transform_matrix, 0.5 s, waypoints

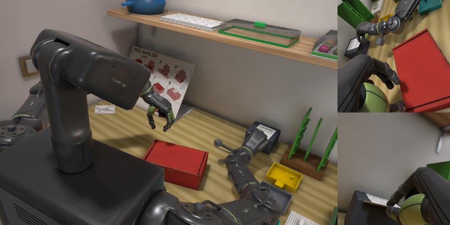R 782 -216 82, 89 -6 -46, 42 -32 85, 0, tips 13 40 124, 17 50 125, 7 44 64, -10 41 57, -21 41 52. L 521 108 158, 0 0 -100, -34 94 0, 29, tips 15 -25 124, 23 -69 125, 7 -68 125, -10 -40 66, -22 -39 59. Base. Camera -228 -303 715, 77 39 -50, 48 -88 6
right matrix: 0.196 0.421 0.886 0.782 0.946 -0.320 -0.057 -0.216 0.260 0.849 -0.461 0.082; gripper: 0.000; thumb: 0.013 0.040 0.124; index: 0.017 0.050 0.125; middle: 0.007 0.044 0.064; ring: -0.010 0.041 0.057; little: -0.021 0.041 0.052
left matrix: -0.942 -0.337 -0.002 0.521 -0.337 0.942 0.000 0.108 0.002 0.001 -1.000 0.158; gripper: 0.029; thumb: 0.015 -0.025 0.124; index: 0.023 -0.069 0.125; middle: 0.007 -0.068 0.125; ring: -0.010 -0.040 0.066; little: -0.022 -0.039 0.059
base: 0.000 0.000 0.000

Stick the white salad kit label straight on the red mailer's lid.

right matrix: 0.206 0.424 0.882 0.780 0.942 -0.329 -0.061 -0.218 0.265 0.843 -0.468 0.097; thumb: 0.019 0.055 0.118; index: 0.019 0.037 0.120; middle: 0.007 0.045 0.062; ring: -0.010 0.043 0.056; little: -0.021 0.042 0.051
left matrix: -0.942 -0.337 -0.001 0.521 -0.337 0.942 0.001 0.108 0.001 0.001 -1.000 0.159; index: 0.023 -0.068 0.125; little: -0.021 -0.039 0.059
